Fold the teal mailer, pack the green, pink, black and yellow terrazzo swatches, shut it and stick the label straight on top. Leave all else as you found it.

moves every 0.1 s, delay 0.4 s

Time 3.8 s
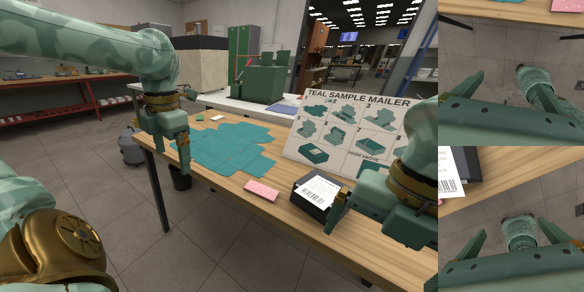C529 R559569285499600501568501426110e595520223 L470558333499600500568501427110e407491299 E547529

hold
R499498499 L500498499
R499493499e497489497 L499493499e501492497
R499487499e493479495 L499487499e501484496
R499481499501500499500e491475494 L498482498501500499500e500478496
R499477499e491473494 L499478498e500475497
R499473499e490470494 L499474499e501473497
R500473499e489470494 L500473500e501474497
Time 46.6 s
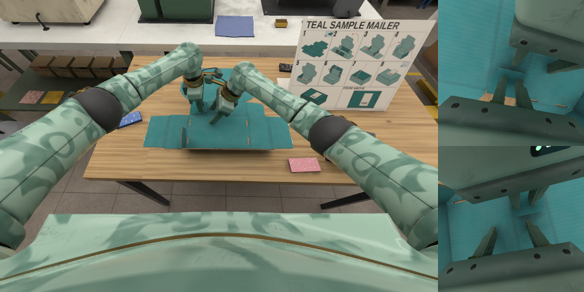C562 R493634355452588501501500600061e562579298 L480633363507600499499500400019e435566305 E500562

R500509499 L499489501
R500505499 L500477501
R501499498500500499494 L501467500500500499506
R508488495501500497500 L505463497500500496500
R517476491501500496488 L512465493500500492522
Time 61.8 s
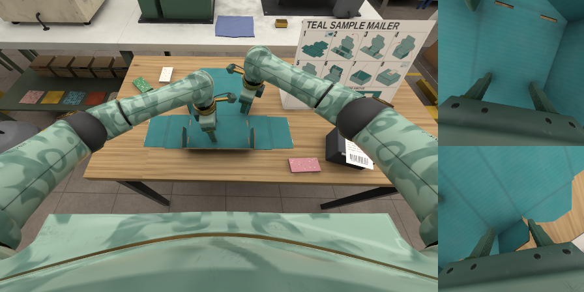C562 R528629366501598520536481591070e574569302 L495634337517598500499500400079e424576299 E500562

R499497491
R499494489495500501500
R501501504500500500500 L500501500
L500501500500500500500
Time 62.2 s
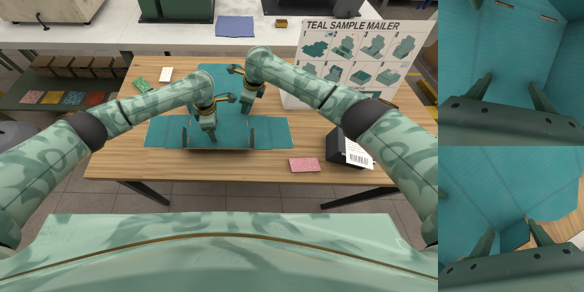C562 R528628365501598521536480591071e576570302 L495634337517598500499500400078e424576299 E500562

R500502503
L500501499
hold
hold
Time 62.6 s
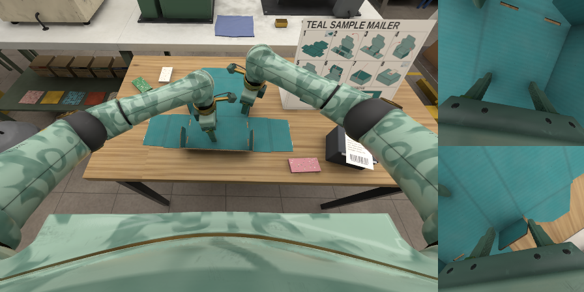C562 R528627363500598520536481592070e577569301 L494634337517599500499500400079e424575298 E500562

hold
R499500497499500500500 L500506498
R498499493498500501500 L500510498
R498495490495500501500 L500511498499500500500
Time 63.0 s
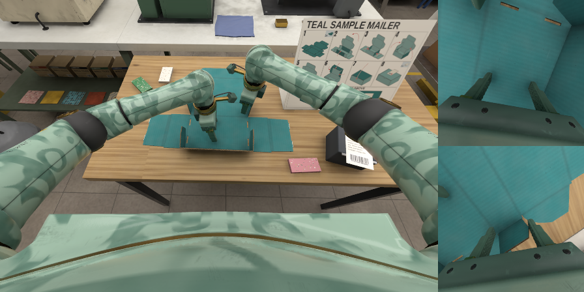C562 R528627364501598521536480591070e577569301 L495634337517599500499500400079e424575298 E500562

R499491487493500500503 L500511498
R499489484492499500500
R499488480490498500510
R500489476489495500500
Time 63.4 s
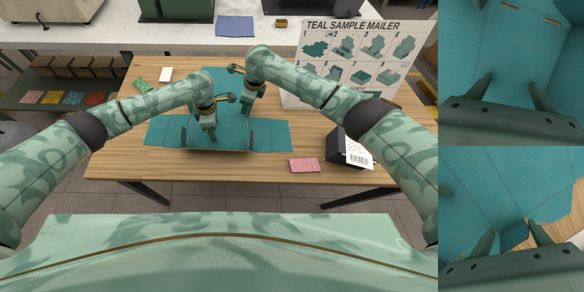C562 R528626363500598519536482592071e577569301 L495634337517598500499500400079e424576298 E500562

R501491474488492500520
R503492474488489500500
R503493474488486500510
R504496473487486501500
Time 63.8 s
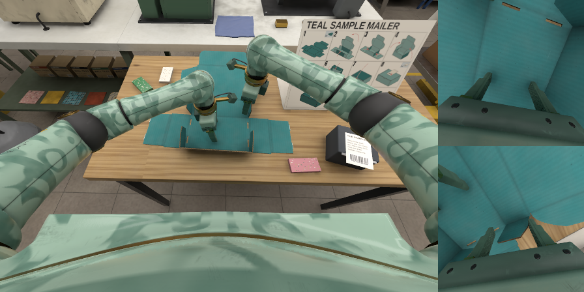C562 R528620357500600509533491594071e579566303 L495634337517599500499500400079e424576299 E500562

R505498473487487502505
R504502473488489501500
R503505474490492501500
R501510479495496501500
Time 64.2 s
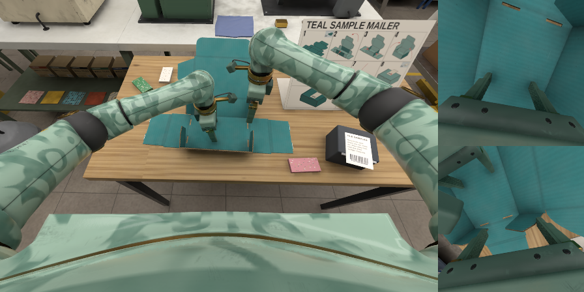C562 R529615347500600495516505599103e582564303 L495634337517599500499500400079e424576299 E500562

R500513484501499500500
R500514491503500500500
R500513497503500500491
R501512502502500500500
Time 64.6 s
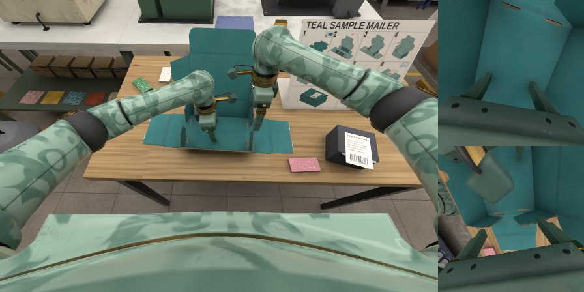C562 R530613338499599485503515599108e586562302 L495634337517599500499500400079e424576299 E500562

R501512505502499500486
R501514506503500499500
R501513505504500499491
R500514503
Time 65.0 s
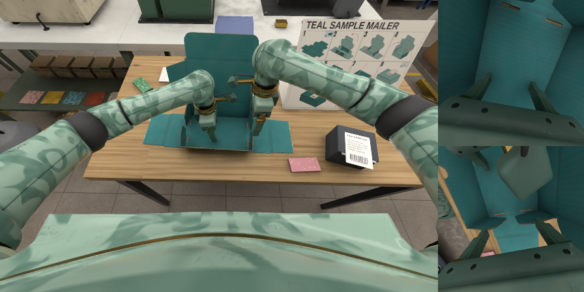C562 R530615334499600494502506600099e590565299 L495634337517599500499500400079e424576299 E500562

R501514501500500500490
hold
R501513500
hold
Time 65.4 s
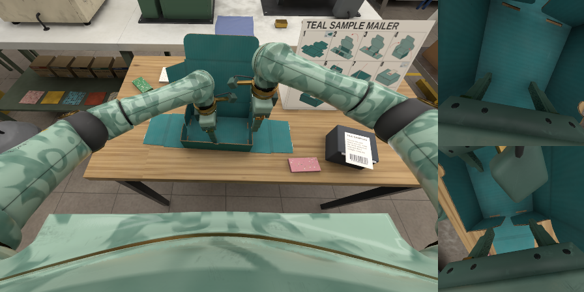C562 R530616337500600500502500600074e590566299 L495634337517599500499501400079e424576299 E500562

hold
L500506498
L500498497499500500494
L497484496
L493468497500500501476
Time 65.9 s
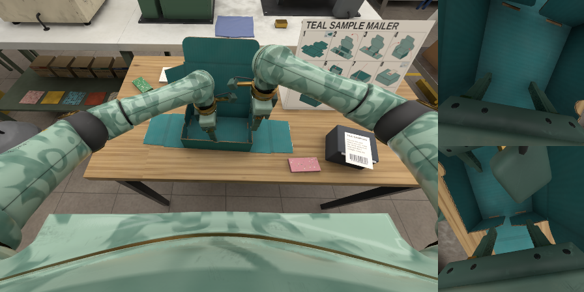C562 R530617337499600502502498600063e590567298 L495634337517599500499501400079e424576299 E500562

L485459496501502502500
L476457496502503504482
L465462498502503505500
L457472500501503506500
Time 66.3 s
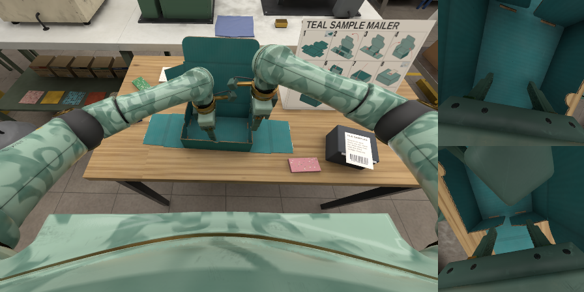C562 R530617337499600502502498600063e590567298 L494629335517599500499500400058e423574299 E500562

L449486502500502506500
L444498505500501506496
L441505507500500506500
L440508507499499505500
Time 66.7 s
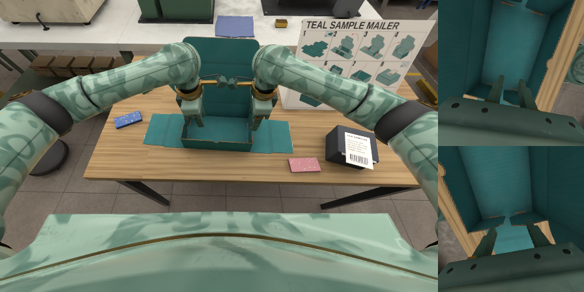C562 R530617337499600502502498600063e590567298 L484614334512599503495503400030e412564301 E500562

L442512507499498505500e472502478
L444516508499497505500
L446520509498497505500
L450523509498496504500
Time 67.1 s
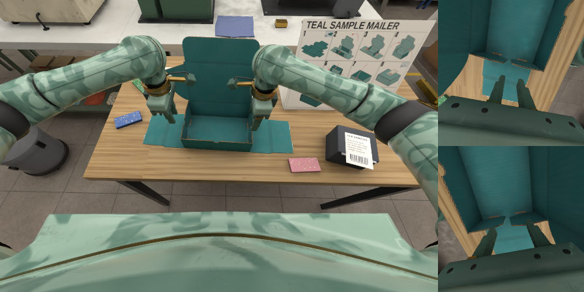C562 R530617337499600502502498600063e591567298 L457612335503600504493504400026e397559295 E500562

L461526508499497503500
L474528506499498503500
L487528503
L497526502
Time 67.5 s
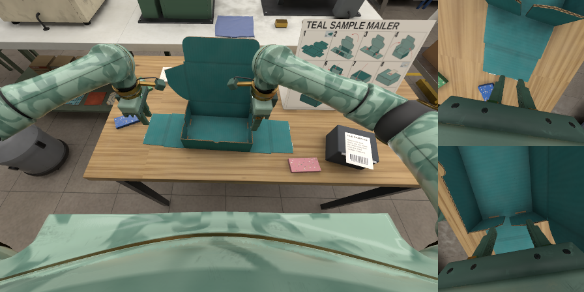C562 R530617337499600502502498600063e591567298 L433619338496600501498501400026e386560286 E500562

L501520501
L501513501
L501508501
L501505501
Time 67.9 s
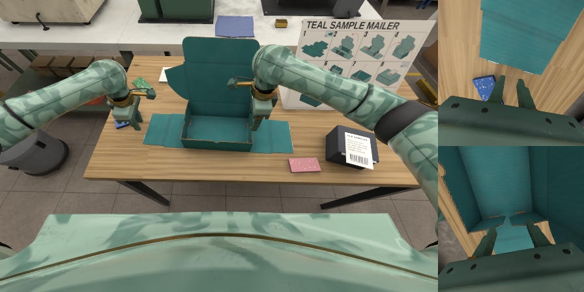C562 R530617337499600502502498600063e591567298 L423630340493600500500500400026e385564283 E500562

L501504501
hold
hold
R501512500 L507503502500500500500
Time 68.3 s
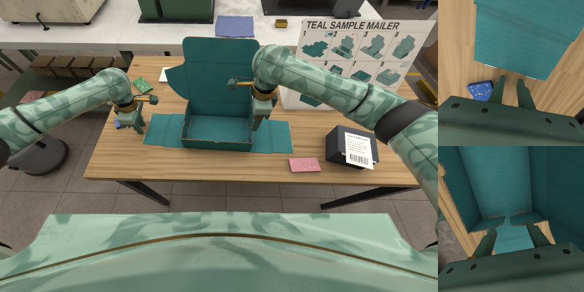C562 R530617337499600502502498600063e590567298 L423635340493600500500500400026e386567282 E500562

R501511500 L512501503
L513501503
L508501502
R502511500 L505501501
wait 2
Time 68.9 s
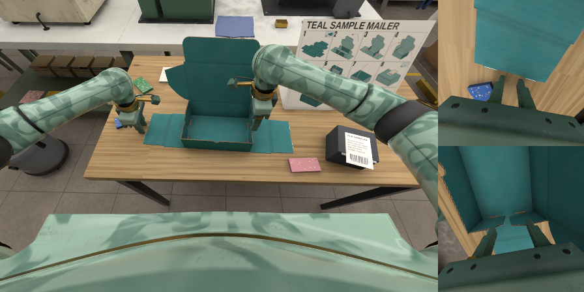C562 R530617337499600502502498600063e591567298 L425635340493600500500500400026e387567283 E500562

L505501501
hold
L506500501496500499500
L506499501492499499500
L506499501490499499500
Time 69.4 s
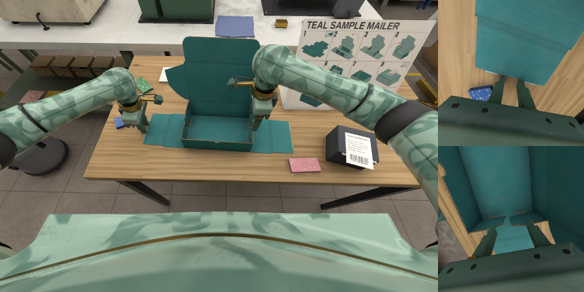C562 R530617337499600502502498600063e591567298 L427635340492600500500500400026e388567284 E500562

L506498501489499498500
L507498501489501498500
L507499501491504498500
L507499502495507495500
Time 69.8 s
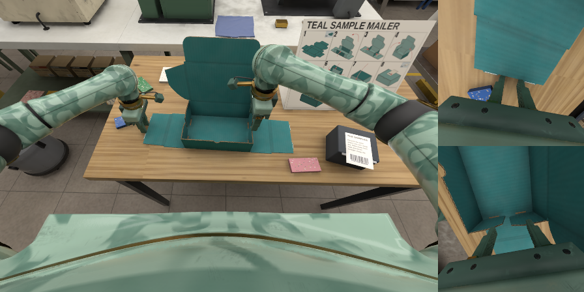C562 R530617337499600502502498600063e591567298 L427635340492599493500493400026e390567286 E500562

L506499503498509492500
L506496503
L507492502500502497500
L508489501500501496500
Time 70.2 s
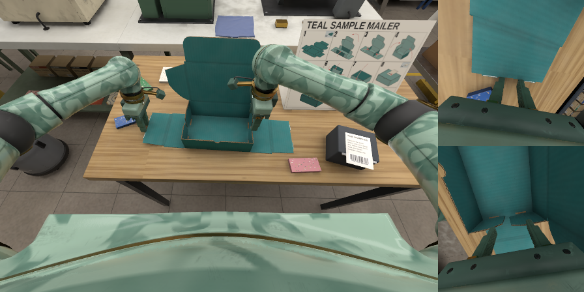C562 R530617337499600502502498600063e591567298 L427634340492597479496479402026e395566291 E500562

L509489500500501494500
L510489500501500493500
L511488500503499494500
L513489500504499496500
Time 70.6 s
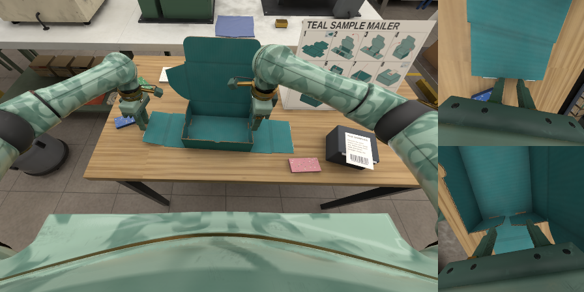C562 R530617337499600502502498600063e591567298 L427632341496598478489478403026e395565291 E500562

L514491499506500497500
L515494499509505494500
L514499498512511492500
L513501499514515489500
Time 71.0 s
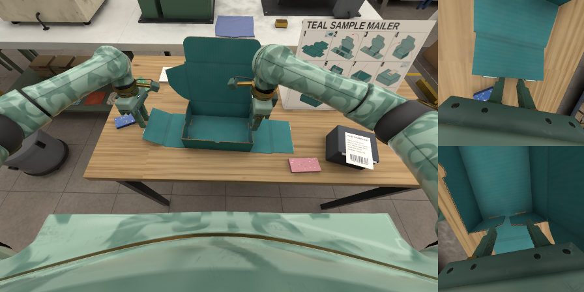C562 R530617337499600502502498600063e591567298 L429627340503598481488482402026e392564289 E500562

L512503500514518487500
L512505501513519486500
L512507502512520487500
L512511503514521490500
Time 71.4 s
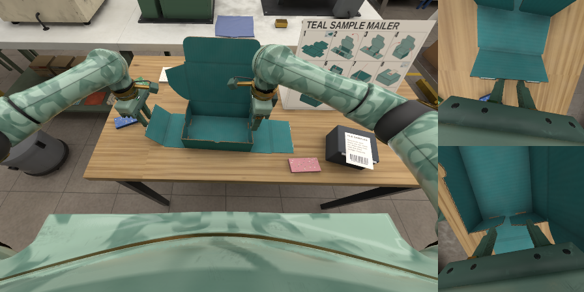C562 R530617337499600502502498600063e591567298 L435624340511599497478499403026e387565285 E500562

L511514504515520492503
L510516503514519495500
L509515502512516498500
L507510503508509499500
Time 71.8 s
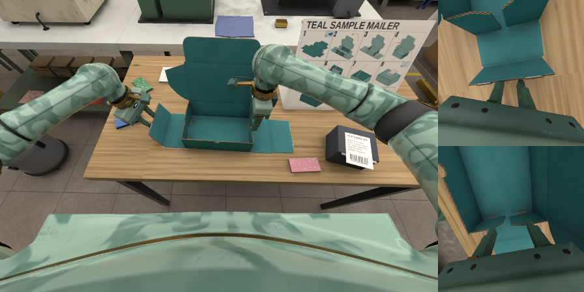C562 R530617337499600502501498600063e591567298 L439626340531595509453524415026e383569276 E500562

hold
hold
hold
L504497501504504501500
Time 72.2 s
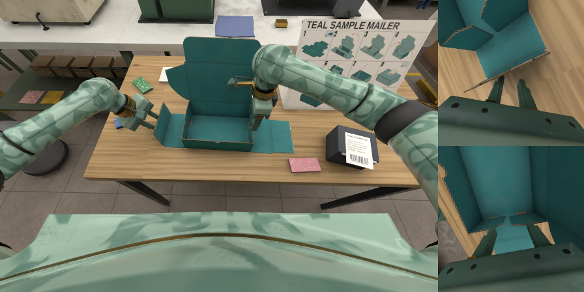C562 R530617337499600502502498600063e591567298 L442630341540590518438542434029e382574270 E500562

L506492503508508502500
L510486504513512503500
L513482505517515504500
L516481506518515505500
